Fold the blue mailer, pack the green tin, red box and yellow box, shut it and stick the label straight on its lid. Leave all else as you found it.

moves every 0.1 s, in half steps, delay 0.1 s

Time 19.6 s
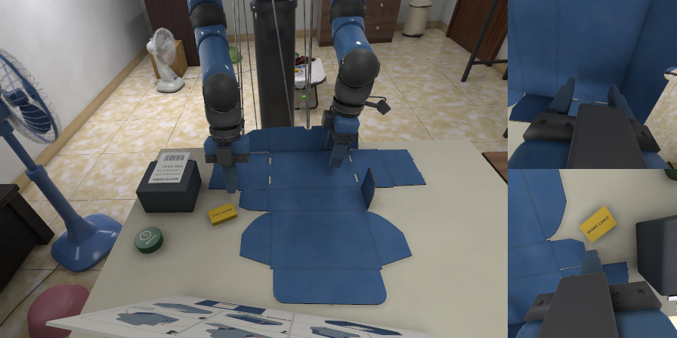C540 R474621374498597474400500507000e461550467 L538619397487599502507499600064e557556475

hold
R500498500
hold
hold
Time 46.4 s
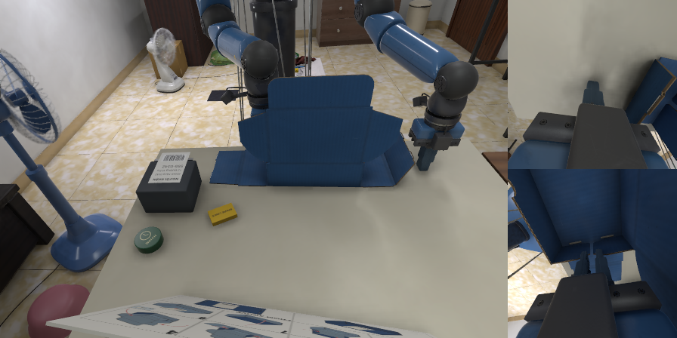C540 R495613402500600499489499401015e467554476 L593628392500600500400500510000e573552467

L491506498502500501500
L494494498
L494478498
L491468498500500506500
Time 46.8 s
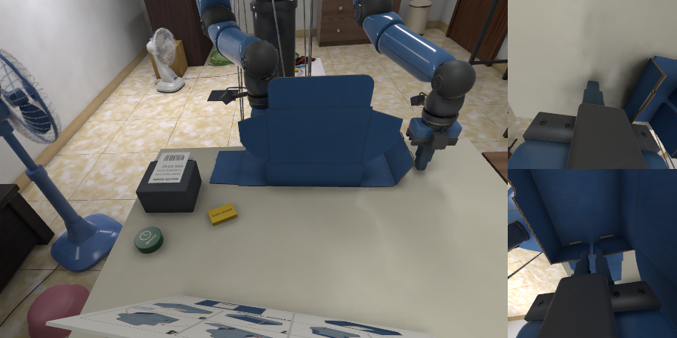C540 R495613402500600499489499401015e467554476 L592626392500600500400500510000e572552468

L488468498502500513500
L487470497503500521500
L483472496502500528500
L476476498504500529500
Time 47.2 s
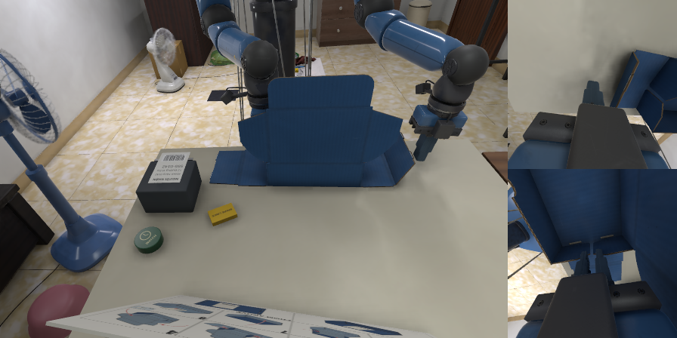C540 R495613402500600499489499401015e467554476 L589618393485599501402485510000e574552467

L473480498504500529510
L470486498503500524500
L466492500503500518528
L466498500501500517500
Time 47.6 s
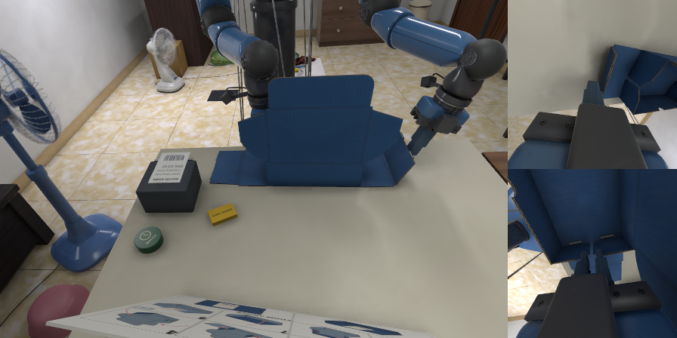C540 R495613402500600499489499401015e467554476 L582615393467594504406467509000e575551466

L470500498503500515540
L472496499503500518538
L470492498503500521540
L466492500503500524527
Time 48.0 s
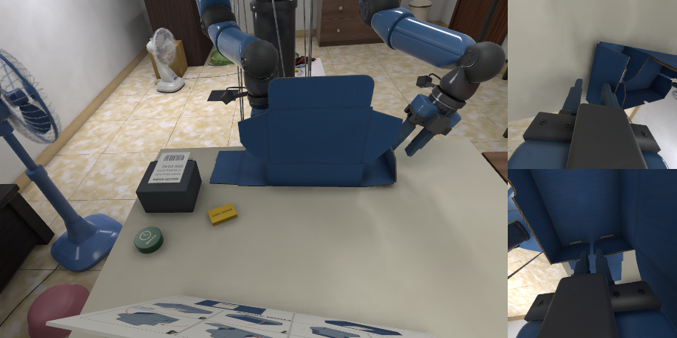C540 R495613402500600499489499401016e467554476 L575613394455589505412454509052e576550465

L462494499502500525520
L459498499502500528500
L456500499502500528500
L453502500504500527500
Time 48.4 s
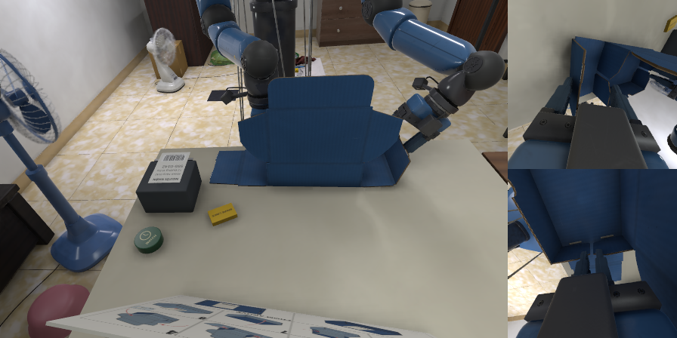C540 R495613402500600499489499401015e467554476 L566612395437578507423437508072e577550464

L452504501502498523493
L454504498495494503500
L456504497487490481487
L461500496485490471500
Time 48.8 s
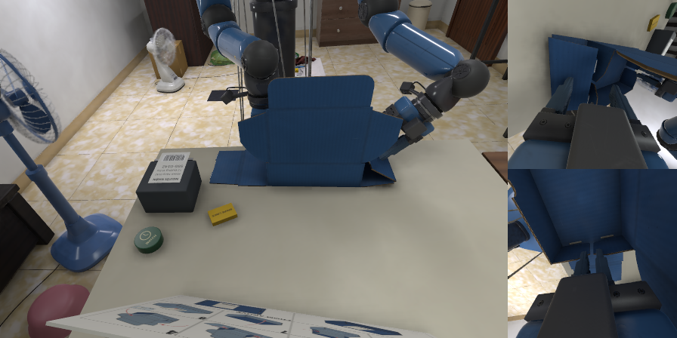C540 R495613402500600500488499401016e467554476 L557612395436577501424436508059e572553470

L467496496483490470494
L472496492482490472500
L478498492482490472496
L481502492481492470500
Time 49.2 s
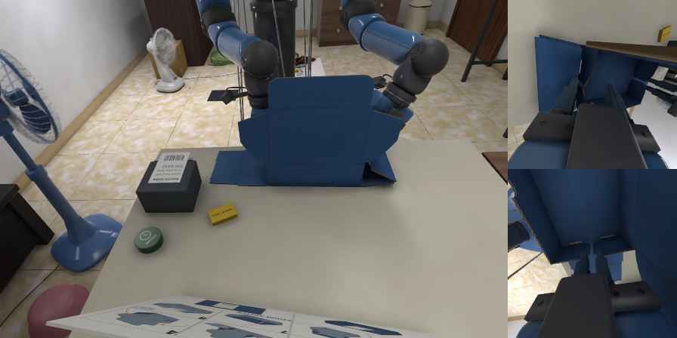C540 R496613402500600499488499401016e467554476 L551611395455588485411456509050e565558482

L482508493481492470496
L489514491479492472500
L498518490477494475497
L501522490475496476500
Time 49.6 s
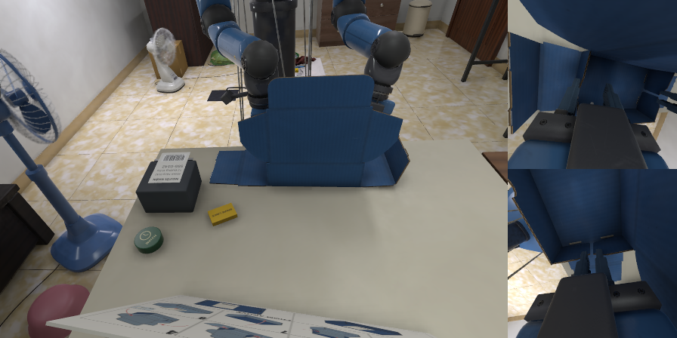C540 R495613402500600499489499401015e467554476 L549613394476592468403478509043e562560492

L501522490477496478494
L503520490477498481500
L505520491478498486491
L508520494487498491500
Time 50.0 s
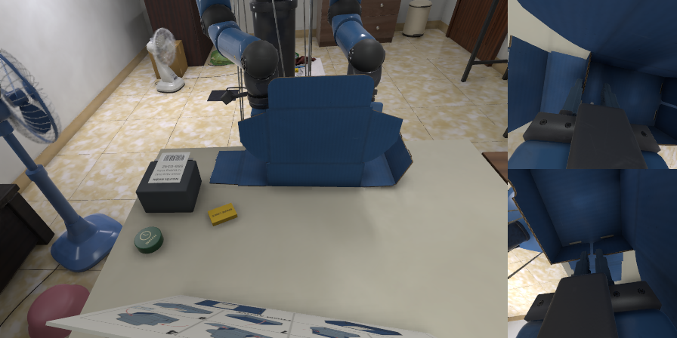C540 R495613402500600499489499401015e467554476 L549617393490586451401494510028e561561500

L510522495497500495491
L513528498502500494500
L511530499502500494500
L509528502
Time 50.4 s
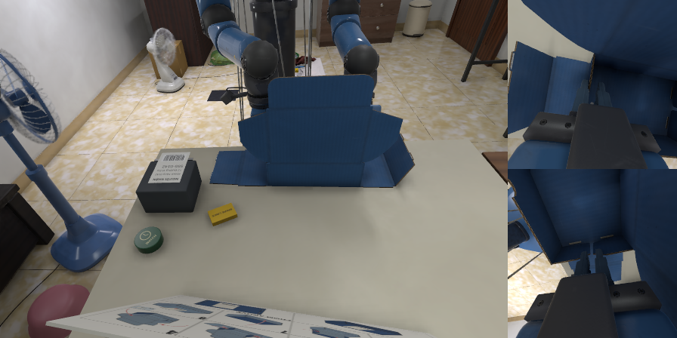C540 R495613402500600499489499401014e467554476 L551618391494585448401500510017e561561501

hold
hold
L506524502
L506524502504500501500
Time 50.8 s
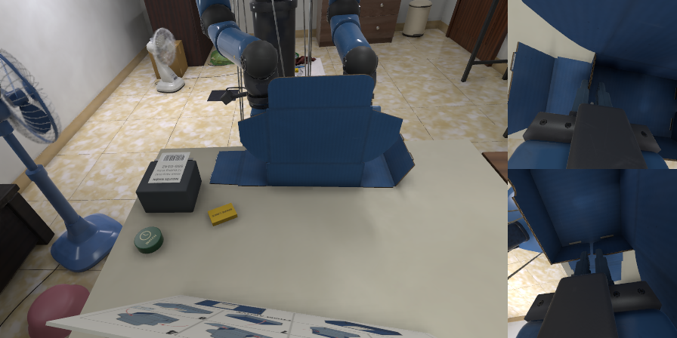C540 R495613402500600499489499401015e467554476 L551618392495585448401500510018e561561501

L503504503
L503470503
L504434498
L505420497
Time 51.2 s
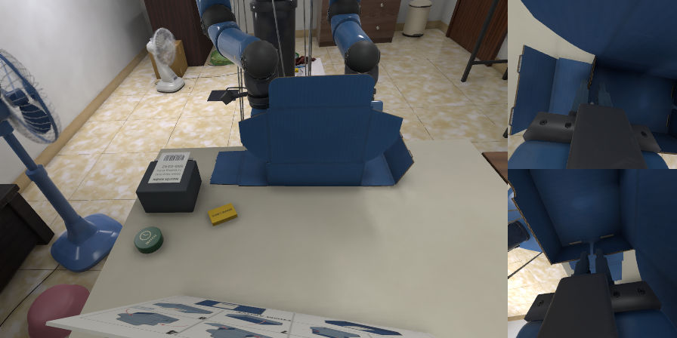C540 R495613402500600499489499401015e467554477 L552611392495586449401500510019e562561502

L527438496509500505540
L566470493521502510540
L591492491528504513540
L599500495530506515540
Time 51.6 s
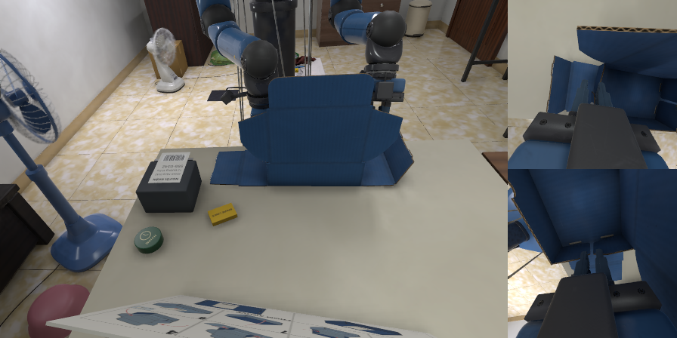C540 R495613402500600499489499401015e467554476 L564602392489591460401492511022e563560493

L600500496530506515540
L598500496528504513534
L598500496528504513500
L599500495530504515500
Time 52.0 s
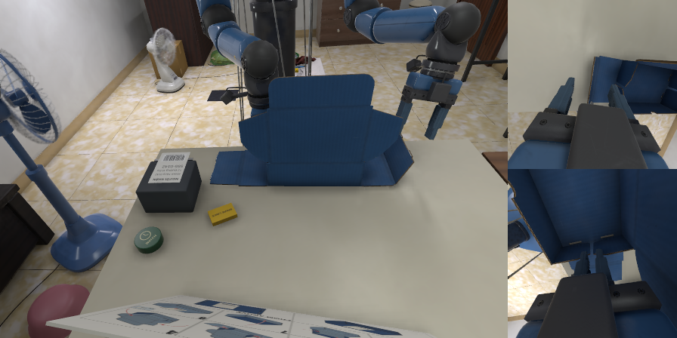C540 R495613402500600499489499401015e467554476 L586602392477595481403479512071e573556477

L583520495530504515500
L552554497527504512500
L516582500522504508500
L484594500515502504500
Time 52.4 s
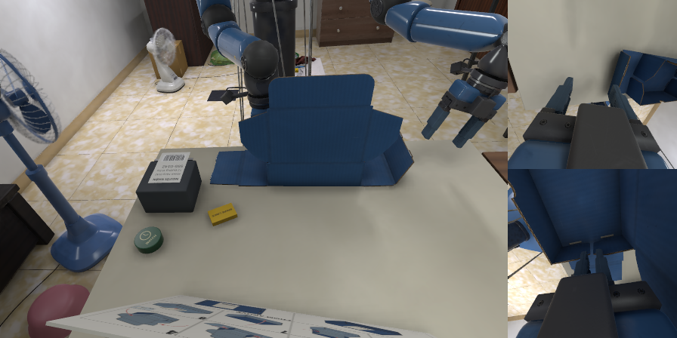C540 R495613402500600499489499401015e467554476 L599612392467594501406467510071e583547462

L474576499
L483536499503500500500
L495510496
hold
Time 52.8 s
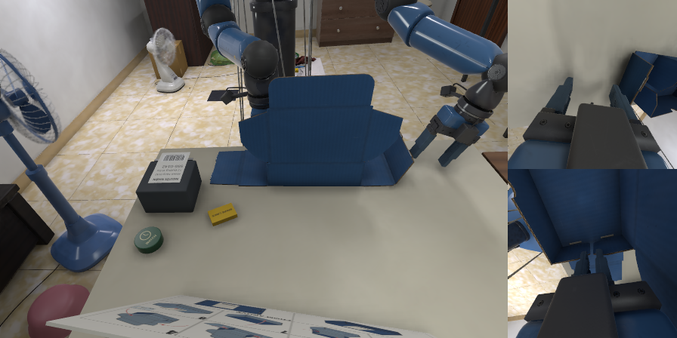C540 R495613402500600499489499401015e467554476 L595621392466594504407465509071e583546459

hold
R498522499 L473506504498498499500
R498518499 L447508510
L437510509500498503500
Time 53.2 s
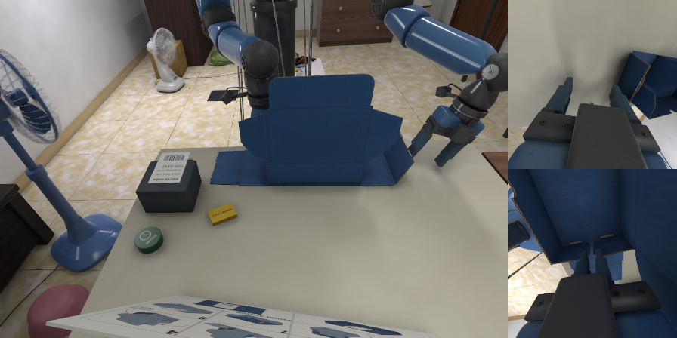C540 R495613402500600500489500401016e467554476 L590622394466594503406466509071e579549463

L442508503501500508500
L452504501503500518500
L460498500502500525500
L463492500501500530500
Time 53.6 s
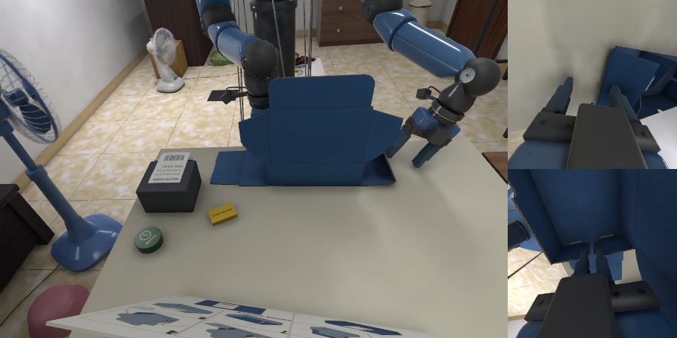C540 R495613402500600500489500401017e467554476 L579622395455589504411455508070e578550465

L462488499503500531500
L459486499504500532500
L456484499504500532500
L456482499502500528500
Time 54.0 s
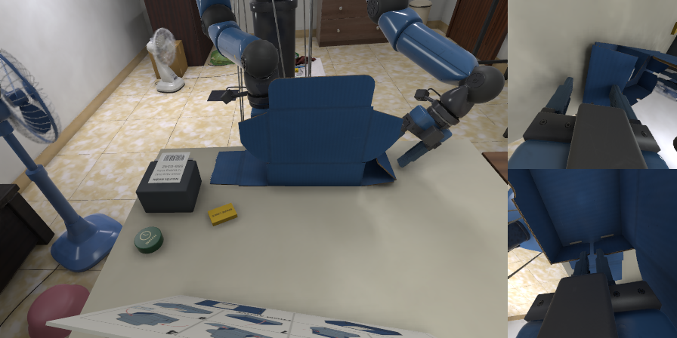C540 R496613402500600500489500401017e467554476 L570619396435576505425435507070e580548462

L455484501502500523500
L456484502
L459486502500502506500
L470494501
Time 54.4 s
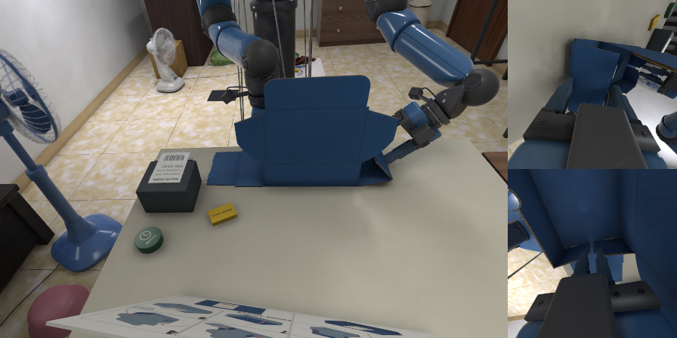C540 R496612401500600499489499401019e467554476 L562615396428569506431428506072e578549464

hold
hold
hold
hold
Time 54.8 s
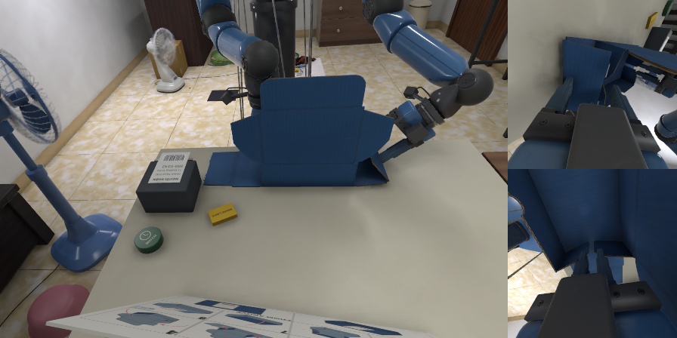C540 R496613401500600499489499401018e467554476 L560614396427569506432427507071e577550464

R500502497500500500500 L496502499
hold
hold
hold
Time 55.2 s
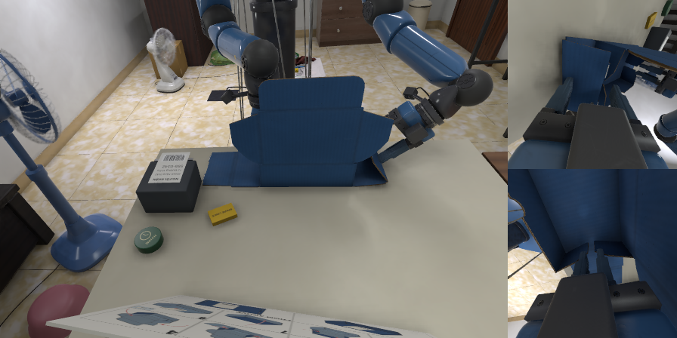C540 R496612401500600499489499401018e467554476 L560614396427568506432427507071e577550464

hold
R500500500
hold
hold
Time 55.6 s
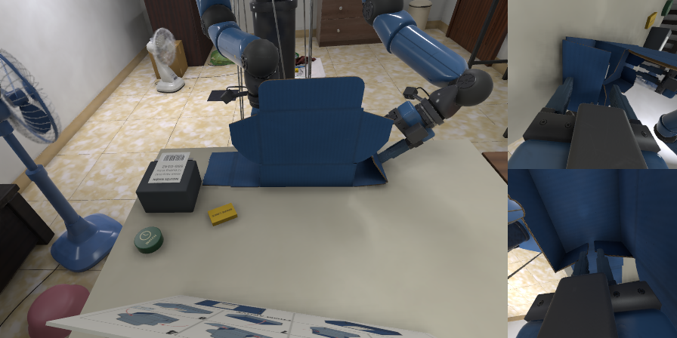C540 R496612401500600499489499401019e467554476 L560614396427568506432427507071e577550464

hold
R500500500
hold
L500500500
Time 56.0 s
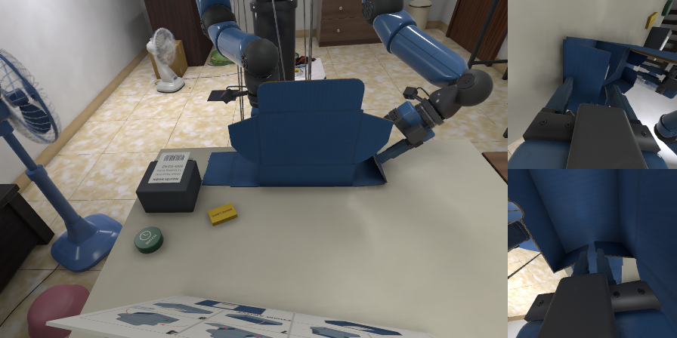C540 R496612401500600499489499401019e467554476 L560614396427568506432427507071e577550464

hold
hold
R500502500500500500507 L527484499
R499504502500500500514 L558468497501500498500
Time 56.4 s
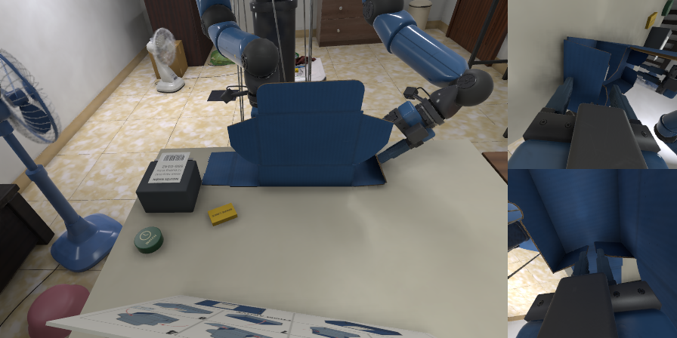C540 R496612401500600499489499401019e467554476 L562613396427568507432427507071e578549464

R496514505 L585466493499498489500
R492522506503500500500 L599472492498498477500
R489522507 L600488493499500465500
R486526507 L591510491498500456500
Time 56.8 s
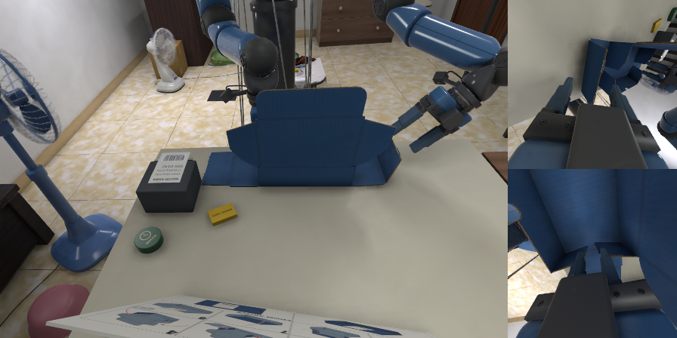C540 R496611401501600498489498401030e467554476 L583607395439579505421439507071e584547462

R486524507 L570534489496500452500
R484522507 L542554491498500453500
L507560495499500470500
L482556500
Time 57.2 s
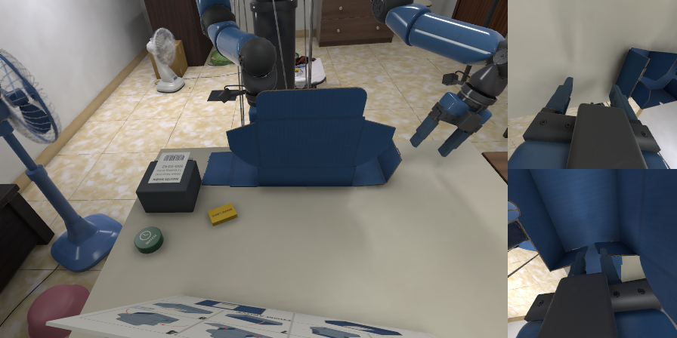C540 R494611401501600499489499401030e466554477 L593617394465594503407465508071e581548463

R489524507 L483534499
L494512498
hold
hold
